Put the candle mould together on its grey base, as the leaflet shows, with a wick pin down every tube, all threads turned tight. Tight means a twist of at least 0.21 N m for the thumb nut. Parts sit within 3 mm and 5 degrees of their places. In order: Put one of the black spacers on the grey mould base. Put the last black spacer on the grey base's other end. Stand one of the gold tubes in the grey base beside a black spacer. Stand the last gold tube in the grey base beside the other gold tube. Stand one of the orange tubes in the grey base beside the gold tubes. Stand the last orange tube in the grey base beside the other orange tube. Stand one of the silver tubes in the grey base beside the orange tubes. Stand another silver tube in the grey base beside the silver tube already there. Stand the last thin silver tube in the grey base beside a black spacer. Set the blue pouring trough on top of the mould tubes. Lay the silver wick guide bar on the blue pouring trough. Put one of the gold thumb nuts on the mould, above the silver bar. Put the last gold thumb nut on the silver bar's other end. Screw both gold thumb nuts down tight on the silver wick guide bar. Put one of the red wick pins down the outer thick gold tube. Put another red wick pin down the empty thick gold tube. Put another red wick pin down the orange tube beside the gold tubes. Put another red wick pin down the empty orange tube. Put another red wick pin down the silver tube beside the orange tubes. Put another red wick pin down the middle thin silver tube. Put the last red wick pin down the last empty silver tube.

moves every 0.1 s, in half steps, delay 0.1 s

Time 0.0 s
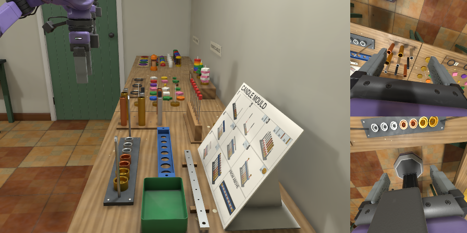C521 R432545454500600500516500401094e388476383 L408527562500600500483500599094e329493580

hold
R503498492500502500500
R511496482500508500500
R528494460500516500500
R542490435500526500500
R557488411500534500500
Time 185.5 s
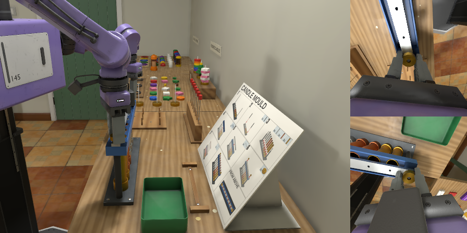C521 R461574414500600500546500411028e394473395 L454575505500600500405500532028e439535586

R500500498500500500509 L500500498500500500509
hold
R500500500500472500500 L500500500500482500500
R500500502500428500500 L500500500500454500500
R500500500500392500500 L500498500500434500500
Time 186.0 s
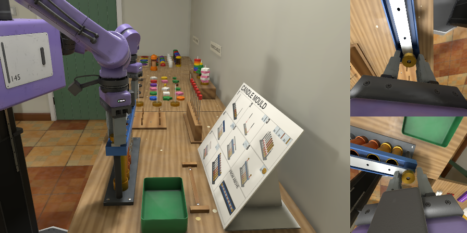C521 R461574413500600500555500416037e394473395 L454575504500600500403500526037e439534585

R500500498500378500500 L500498500500426500500
R500500498500376500500 L500498500500426500500
R500500500500374500500e501516474 L500500500500426500500e500494502
R500500502500374500500 L500500500500426500500
R500500502500374500500 L500500500500424500500
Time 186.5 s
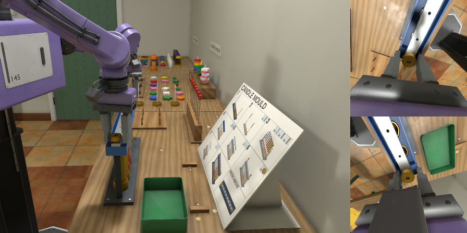C521 R461574413500600500600500499037e394477387 L454575504500600500405500468037e439531586

R500500500500374500500 L500500500500424500500
R498500498500374500500 L500500500500424500500
R498500498500376500500e499514482 L500500500500426500500e500494502
R500500500500376500500 L500500500500426500500
R500500502500374500500 L500500500500426500500
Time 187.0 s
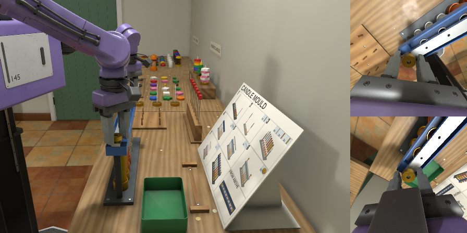C521 R461574413500600500555500584037e394481381 L454575504500600500441500420037e439529586

R500500502502374500500 L500500500500426500500
R500500500502374500500e499512486 L500498500500426500500
R500500500502376500500 L498498500500426500500
R500498500500376500500 L500500500500424500500e500496500
R500498500500374500500 L500500500500424500500
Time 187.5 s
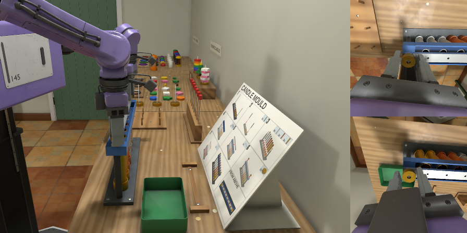C521 R461574413500600500459500591037e394485378 L454575504500600500496500400037e438527587

R500500500500374500500 L500500500500424500500
R500500500500374500500 L500500500500426500500
R500500500500374500500 L500500500500426500500
R498500500502374500500e499506494 L500500500500426500500e500494500
R500500500502376500500 L500498500500426500500
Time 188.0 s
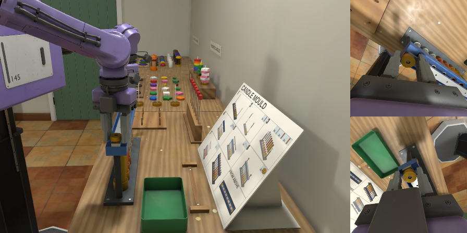C521 R461574413500600500401500513037e394487375 L455575504500600500554499416037e438525587

R500500500500376500500 L500500500500426500500
R500500500500374500500 L500500500500424500500
R498500500500374500500 L500500500500426502500
R500500500500402500500 L498498500500442502500e500496498
R500500500500446500500 L500500500500468500500
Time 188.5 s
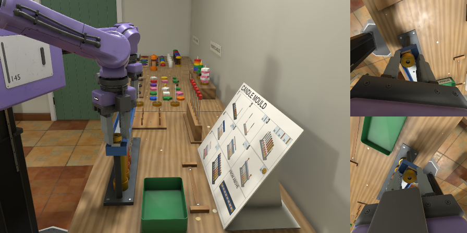C521 R461574413500600500435500424037e394489373 L455575504500600499592500461037e438523587

R500500500 L500500500
R500500500500498500481 L500500500500498500481
hold
hold
hold
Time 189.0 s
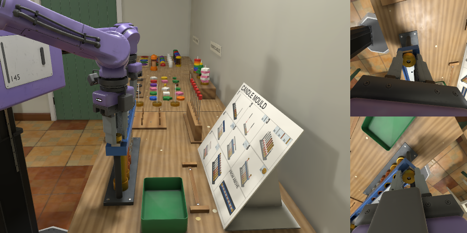C521 R461574413500600500447500415028e394490373 L454575504500600500595500470028e438523587

hold
R500500502500528500500 L502500500500514500500
R500500502500574500500 L502500500500536500500
R502500502500610500500e501490508 L502500500500554500500
R502500502500628500500 L502500500500562500500
R502500502500630500500 L502500500500564500500
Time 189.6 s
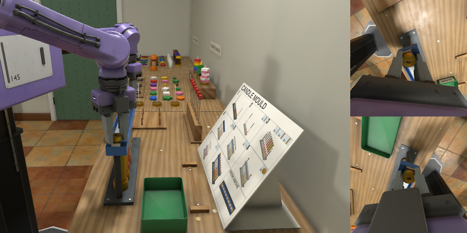C521 R461574413500600500414500449028e394489373 L454575504500600500586500449028e438523587

R502500502500632500500 L502500500500564500500e502512498
R504500503500632500500 L502500500500562500500
R504500503500632500500e501486514 L502500500500562500500
R504500503500632500500 L502500500500562500500
R504500503500630500500 L502500500500562500500
